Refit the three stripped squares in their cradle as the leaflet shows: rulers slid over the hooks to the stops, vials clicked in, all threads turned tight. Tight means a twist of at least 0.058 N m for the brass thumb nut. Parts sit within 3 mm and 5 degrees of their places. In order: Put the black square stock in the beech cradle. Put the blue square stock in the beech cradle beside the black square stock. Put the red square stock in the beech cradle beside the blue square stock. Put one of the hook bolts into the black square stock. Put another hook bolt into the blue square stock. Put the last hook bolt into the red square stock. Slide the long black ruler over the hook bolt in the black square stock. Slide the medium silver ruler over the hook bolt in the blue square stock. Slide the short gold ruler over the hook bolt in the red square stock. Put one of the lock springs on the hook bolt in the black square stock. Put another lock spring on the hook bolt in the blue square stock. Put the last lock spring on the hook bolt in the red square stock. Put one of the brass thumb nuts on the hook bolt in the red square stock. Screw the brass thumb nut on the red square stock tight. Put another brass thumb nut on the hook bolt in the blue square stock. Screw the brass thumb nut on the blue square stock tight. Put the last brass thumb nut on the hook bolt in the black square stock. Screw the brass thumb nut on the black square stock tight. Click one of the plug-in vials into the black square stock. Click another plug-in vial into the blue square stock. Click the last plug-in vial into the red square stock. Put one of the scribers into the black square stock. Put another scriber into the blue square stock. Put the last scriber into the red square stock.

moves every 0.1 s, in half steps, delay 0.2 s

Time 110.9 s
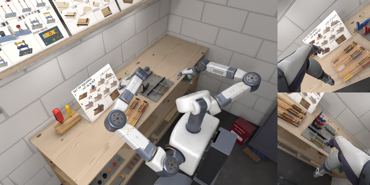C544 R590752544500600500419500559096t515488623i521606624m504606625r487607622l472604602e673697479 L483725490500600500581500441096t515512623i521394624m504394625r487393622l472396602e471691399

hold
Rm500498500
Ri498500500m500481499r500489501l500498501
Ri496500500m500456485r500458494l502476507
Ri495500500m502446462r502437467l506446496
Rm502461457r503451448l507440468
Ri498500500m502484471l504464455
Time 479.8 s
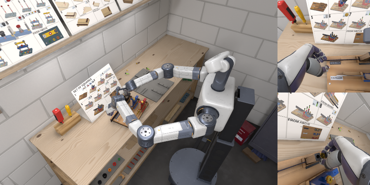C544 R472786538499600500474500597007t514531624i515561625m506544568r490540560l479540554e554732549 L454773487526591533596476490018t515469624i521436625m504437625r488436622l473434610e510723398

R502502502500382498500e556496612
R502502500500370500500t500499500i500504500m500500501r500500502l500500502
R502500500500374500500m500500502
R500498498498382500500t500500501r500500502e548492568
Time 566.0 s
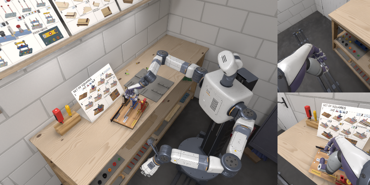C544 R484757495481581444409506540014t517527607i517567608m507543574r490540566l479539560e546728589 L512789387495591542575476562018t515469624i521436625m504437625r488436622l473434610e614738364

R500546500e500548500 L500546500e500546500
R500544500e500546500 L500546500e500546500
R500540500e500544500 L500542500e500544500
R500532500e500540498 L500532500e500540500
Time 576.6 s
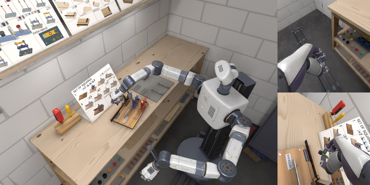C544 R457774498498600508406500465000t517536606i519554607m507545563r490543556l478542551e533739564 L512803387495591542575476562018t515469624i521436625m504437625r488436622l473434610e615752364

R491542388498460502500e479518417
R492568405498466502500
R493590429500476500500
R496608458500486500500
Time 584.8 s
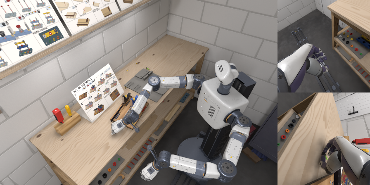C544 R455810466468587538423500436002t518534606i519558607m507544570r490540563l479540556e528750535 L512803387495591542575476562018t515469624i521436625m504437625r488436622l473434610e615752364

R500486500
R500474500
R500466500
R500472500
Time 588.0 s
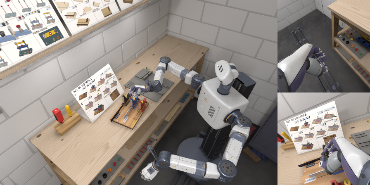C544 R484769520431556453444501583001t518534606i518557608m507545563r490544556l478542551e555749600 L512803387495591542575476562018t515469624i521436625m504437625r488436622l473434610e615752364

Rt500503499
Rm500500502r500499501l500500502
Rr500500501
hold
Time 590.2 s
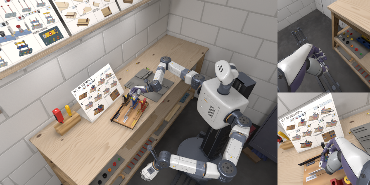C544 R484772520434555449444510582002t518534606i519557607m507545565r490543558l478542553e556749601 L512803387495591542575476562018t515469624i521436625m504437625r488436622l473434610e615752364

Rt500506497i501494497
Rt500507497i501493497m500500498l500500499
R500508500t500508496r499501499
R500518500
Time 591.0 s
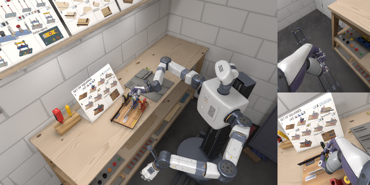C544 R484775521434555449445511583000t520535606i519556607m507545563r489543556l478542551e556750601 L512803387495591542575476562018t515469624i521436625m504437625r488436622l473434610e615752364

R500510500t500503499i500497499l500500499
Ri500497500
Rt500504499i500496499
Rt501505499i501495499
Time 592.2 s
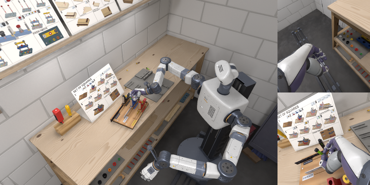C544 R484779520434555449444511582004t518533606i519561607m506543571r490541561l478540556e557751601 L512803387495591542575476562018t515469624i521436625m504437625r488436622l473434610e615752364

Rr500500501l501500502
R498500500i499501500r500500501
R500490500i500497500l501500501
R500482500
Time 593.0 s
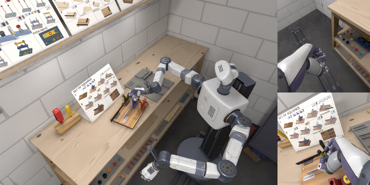C544 R484776521434555449445511583012t518528607i517566608m506544574r490540566l479539559e556750601 L512803387495591542575476562018t515469624i521436625m504437625r488436622l473434610e615752364

R513506474
R507514487
R500518498
R500518500
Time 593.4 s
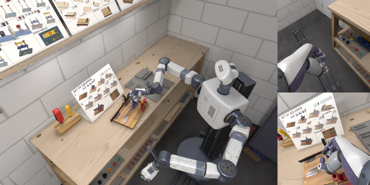C544 R486776516434555449445511583012t518528607i517566608m506544574r490540566l478539560e553750598 L512803387495591542575476562018t515469624i521436625m504437625r488436622l473434610e615752364

R500516500
R500512500
R500514500i500499500
R500516500
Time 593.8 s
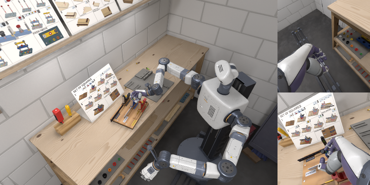C544 R486778516434555449445510583011t518528607i518566607m506544574r490540566l478539560e553751598 L512803387495591542575476562018t515469624i521436625m504437625r488436622l473434610e615752364

R500516500
Ri499502502
hold
Ri498503503
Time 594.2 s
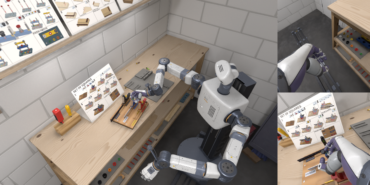C544 R486778516434555449444510583010t518528607i519564606m506544574r490540566l478539560e553751598 L512803387495591542575476562018t515469624i521436625m504437625r488436622l473434610e615752364

hold
R500508498
R500500498i498503503
R500490500i498504503
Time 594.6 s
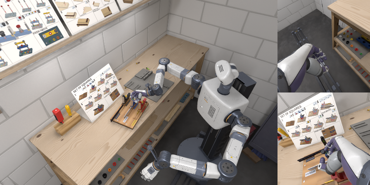C544 R486778516434555449444510583011t518528607i518564607m506544574r490540566l478539560e553751598 L512803387495591542575476562018t515469624i521436625m504437625r488436622l473434610e615752364

R498480500i498503502
R492478509t500502499i500497499r500500499
R485486524t500503499i501495497m500500498r500500497l501500498
R482500529m500500497l501500497
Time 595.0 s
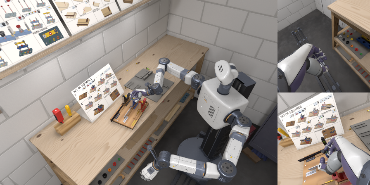C544 R485775516434555449444511582012t518528606i517567609m506544574r490540566l478539560e553750598 L512803387495591542575476562018t515469624i521436625m504437625r488436622l473434610e615752364

R488512518m500500497r500500497
R495518505i500499500m500500497r500501497l500500498
R500520498t500499500m500500503r500500503l500500502
R500516498t500499501i500501501m500500502r500500502l500500502
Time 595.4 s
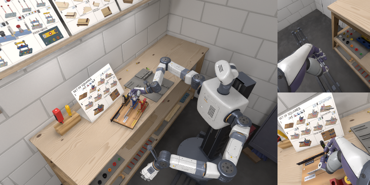C544 R483777520434555449445511583007t518531606i518563607m506544570r490540562l479539557e556750601 L512803388495591542575476562018t515469624i521436625m504437625r488436622l473434610e615752364

Rt500499501m500500502r500500502
Rm500500502r500500502l500500501
hold
Rt500505500i500495500r500500501
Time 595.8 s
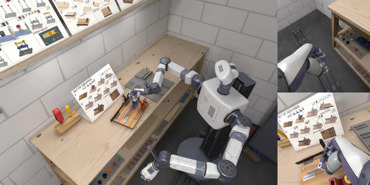C544 R483779520434555449445511582008t517530606i518564608m506543574r490540566l478539559e556751600 L512803387495591542575476562018t515469624i521436625m504437625r488436622l473434610e615752364

hold
Ri501495500
Rt500498499i500499499
Rt500500499i500498498m500500498r500500498l501500499
Ri500498498m500500497r500500497l501500497
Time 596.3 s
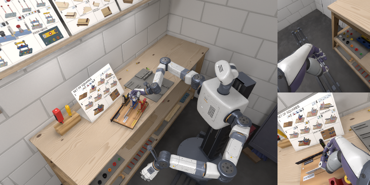C544 R483779520434555449445511583003t517533607i518561609m506543574r490540566l478539559e556751600 L512803387495591542575476562018t515469624i521436625m504437625r488436622l473434610e615752364

Ri500497499m500500497r500500497
Ri500498500m500500497r500500497
Rt500502499m500500497r500501498l500501498
Rr500501498
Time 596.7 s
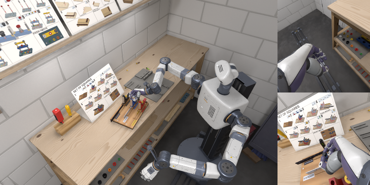C544 R483779520434555449445511583003t517533606i518559607m506543571r490540563l479539557e556751600 L512803387495591542575476562018t515469624i521436625m504437625r488436622l473434610e615752364

R500498500i500498499
R500494500
R500492502
hold
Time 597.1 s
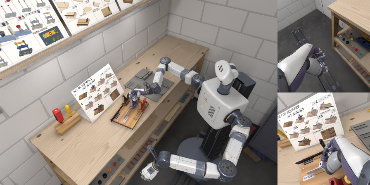C544 R483778520434555449445511583002t517534606i518558608m506543569r490541561l479540555e556751600 L512803387495591542575476562018t515469624i521436625m504437625r488436622l473434610e615752364

hold
hold
R500504500
R500506500
hold
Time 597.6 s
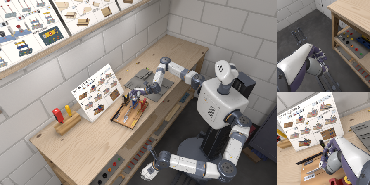C544 R483778520434555449445511583002t517534606i518558607m506543569r490541561l479540555e556751601 L512803387495591542575476562018t515469624i521436625m504437625r488436622l473434610e615752364

hold
hold
Rt500501500
Ri500499500
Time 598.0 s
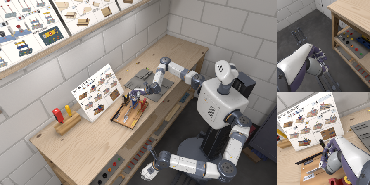C544 R483778520434555449445511583002t517534606i518558607m506543569r490541561l479540555e556751601 L512803387495591542575476562018t515469624i521436625m504437625r488436622l473434610e615752364

Rt500499500i500501500
Rt500497500i500503500
Rt500495500i499505499
Rt500493500i499507500m500500503r500500502l500500502
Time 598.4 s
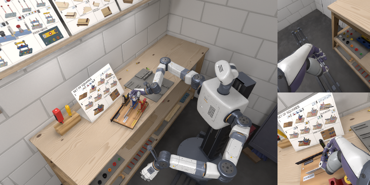C544 R483778520434555449445511583003t517533606i518559608m506543569r490541561l479540555e556751601 L512803387495591542575476562018t515469624i521436625m504437625r488436622l473434610e615752364

Rt500496500m500500504l500499503
Rm500500504r500500502
Rm500500503r500500502l500499502
R500492500r500500502l500500502
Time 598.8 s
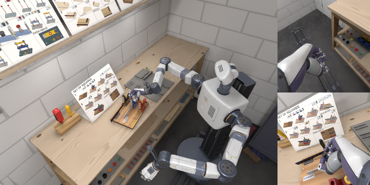C544 R483778520434555449445511583013t517526606i517566608m506543572r490541563l479540557e556751601 L512803387495591542575476562018t515469624i521436625m504437625r488436622l473434610e615752364

R500484500r500500502
R500476500
R500474498r500499501
R500482498
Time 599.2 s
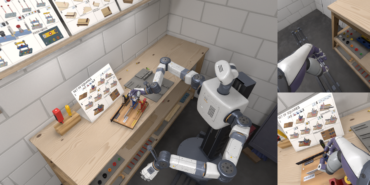C544 R483776520434555449445511583013t517527606i517567608m506543574r490541565l478539559e556750601 L512803387495591542575476562018t515469624i521436625m504437625r488436622l473434610e615752364

hold
hold
R505502493508494501500
R511506486514490501500t500502499i500498499m500500499r500501499l501500499
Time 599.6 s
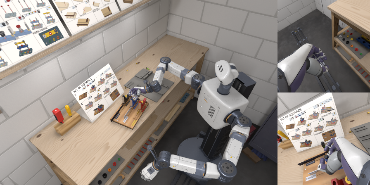C544 R483774520434555449445511583013t517527606i517567608m506543574r490540566l478539559e556750600 L512803387495591542575476562018t515469624i521436625m504437625r488436622l473434610e615752364

R516508483518486499500t500501500i500499500m500501500r499500500l501500500e493492495
R514508482518486499500t500502500i500498500m500500499r500500499l500500499
Rt500502500i500498500m500500498r500500498l500500498
R505502495t500500501i500500501m500500501r500500501l500500501
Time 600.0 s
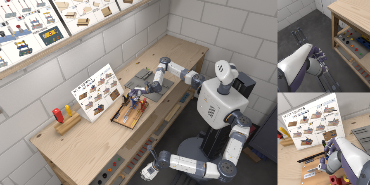C544 R485775517438560450439503579012t517528606i517566607m506543573r490540566l479539559e555749600 L512803387495591542575476562018t515469624i521436625m504437625r488436622l473434610e615752364

Ri500501500
Ri500501500
hold
hold
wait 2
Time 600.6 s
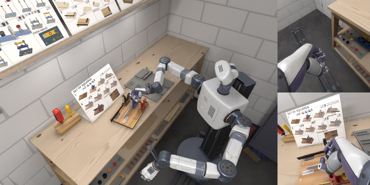C544 R486775516439562450437501578011t517528607i518566608m506543574r490540566l479539560e555749599 L512803387495591542575476562018t515469624i521436625m504437625r488436622l473434610e615752364

hold
R500502500
hold
R500506500
R500508500
R500510500
R498512500
R498516498
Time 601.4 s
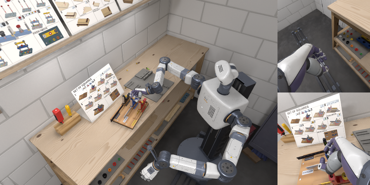C544 R486776516439561450437501578011t517528607i518566607m506543574r490540566l479539560e555749599 L512803387495591542575476562018t515469624i521436625m504437625r488436622l473434610e615752364

R498520498
R496524497i499501502
R497526495
R497530495
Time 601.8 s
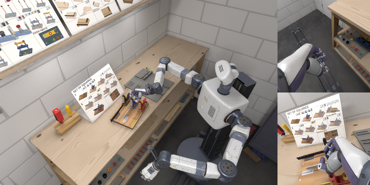C544 R486777516438561450437500578011t517528607i519565606m506543574r490540566l479539560e554750599 L512802387495591542575476562018t515469624i521436625m504437625r488436622l473434610e615752364

R497534495i498502503
hold
R497532495
Ri497502504
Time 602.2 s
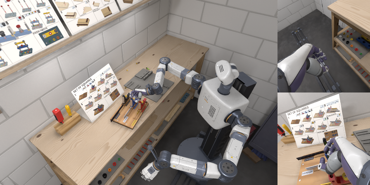C544 R486777516437560451437498578011t517528607i519564605m506543574r490540566l479539560e554750599 L512802387495591542575476562018t515469624i521436625m504437625r488436622l473434610e615752364

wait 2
R499522496i496503505
R500512498
R500502498i496504506
R500494502t500501500i498502503
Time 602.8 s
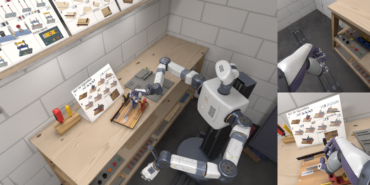C544 R486776516438561451437499578011t517528607i518565607m506543574r490540566l479539560e554750599 L512803387495591542575476562018t515469624i521436625m504437625r488436622l473434610e615752364

R489494514t500502499i499500500
R479498526t500502500i500499499
R481512525t500501500
R491522513i500499499
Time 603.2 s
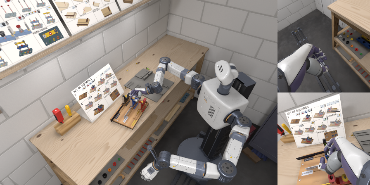C544 R484776519439562450437500578010t517530606i517566609m506543574r490540566l479539560e556749601 L512803387495591542575476562018t515469624i521436625m504437625r488436622l473434610e615752364

R498520502
Ri500499499
R500502498
Rt500504500i501495500
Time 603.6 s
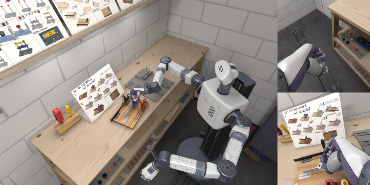C544 R483779520439562450437501578009t517530607i517565608m506543574r490540566l479539560e557750602 L512803387495591542575476562018t515469624i521436625m504437625r488436622l473434610e615752364

hold
Rt500504500i501495500
Ri500495500
Rt500501500i500495500
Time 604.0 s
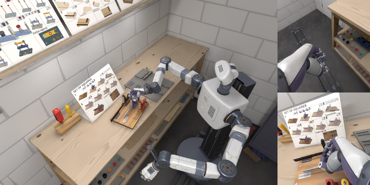C544 R483779520439561450437501578003t517533607i518560608m506543574r490540566l479539560e557750601 L512803387495591542575476562018t515469624i521436625m504437625r488436622l473434610e615752364

Rt500499499i500499499r500500499l500500499
Rt500500498i500499498m500500497r500500497l500500498
Rt501503498i501497498l500500497
Rm500500497r500500497
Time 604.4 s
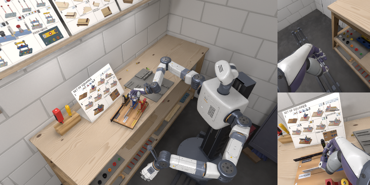C544 R483779520439562450437501578003t517533606i518558608m506544573r490540564l478539558e557750601 L512803387495591542575476562018t515469624i521436625m504437625r488436622l473434610e615752364

R500496500m500500497l501501498
R500492500t500502499r500501498l501501498
Rm500500498
Rt500502499r500501499l500500499
hold
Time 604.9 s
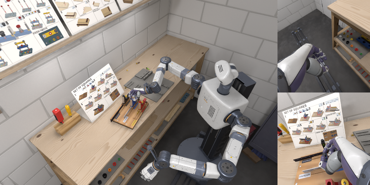C544 R483778520439562450437501578002t518534606i519558608m507544569r490541561l479540555e557750601 L512803387495591542575476562018t515469624i521436625m504437625r488436622l473434610e615752364

hold
R500502500
R500504500
hold
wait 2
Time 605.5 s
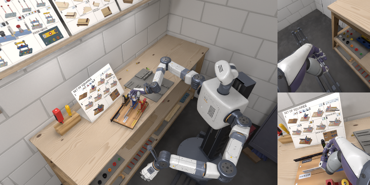C544 R483779520439561450437501578002t517534606i519558608m507544568r490541561l479540555e557750601 L512803387495591542575476562018t515469624i521436625m504437625r488436622l473434610e615752364

Rt500501499i500498499
Rt500500499i500499500
Rt500498500i500502500
Rt500495501i500504500
Rt500492500i499510499m500500502r500500501l500500501
Rt500494501i499508500m500500503r500500502l500500502
Rt500498500m500500504
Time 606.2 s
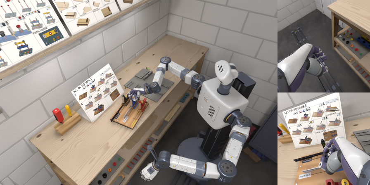C544 R483778520439561450437501578007t517530607i519561608m507544569r490541561l479540555e557750601 L512803387495591542575476562018t515469624i521436625m504437625r488436622l473434610e615752364

Rm500500503r500500502l500500502
R500498500m500500502r500500502
R500490500i500499500r500500502
R500480500m500500501l500500501
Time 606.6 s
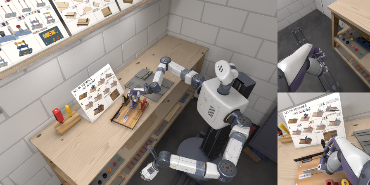C544 R483779520439561450437501578014t517526607i518568608m507543573r490541564l478540558e557750601 L512803387495591542575476562018t515469624i521436625m504437625r488436622l473434610e615752364

R502472500r500499501
R502476500r500499501
Rl501499501
hold
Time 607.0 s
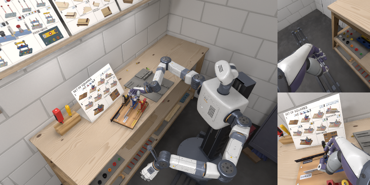C544 R483775520439561450437501578014t517526607i518567608m507543574r490540566l478540559e557749601 L512803387495591542575476562018t515469624i521436625m504437625r488436622l473434610e615752364

hold
R497492507507488493500
R493482513515476485500
R492478523525460476500
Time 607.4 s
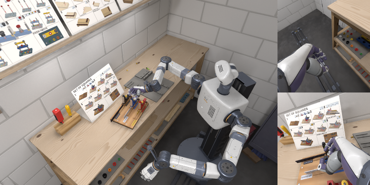C544 R483774520439562450437501577013t517526607i518567608m507543574r490540566l479539559e557749602 L512803387495591542575476562018t515469624i521436625m504437625r488436622l473434610e615752364

R491486527530450471500
R490494533533442474500
R488498532533438478500
R490502533532436484500
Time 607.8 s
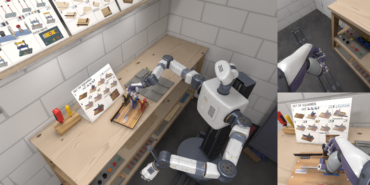C544 R482771524465578449418501557013t517526607i518567608m507543574r490540566l479539559e562747606 L512803387495591542575476562018t515469624i521436625m504437625r488436622l473434610e615752364

R490504533529434489500
R491508535524430492500
R491512537519428496500
R493514539511426498500
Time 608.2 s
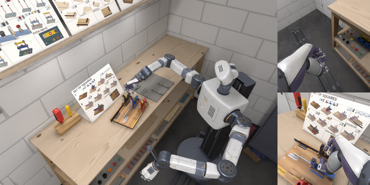C544 R482772531495590457402503518013t517526607i518567608m507543574r490540566l479539559e564746607 L512803387495591542575476562018t515469624i521436625m504437625r488436622l473434610e615752364

R493518539502426498500e498498498
R493520539493426495500e488498490
R491524537487428491500e472502476
R491526535482432488500e457508467
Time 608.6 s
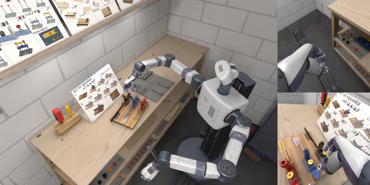C544 R481775539516592465405505470013t517526607i518567608m507543574r490540566l479539559e564746607 L512803387495591542575476562018t515469624i521436625m504437625r488436622l473434610e615752364

R490528531480440486500e447510457
R494526523484456489500e453510460
R495524513489470492500e464508467
R499514506495486495500
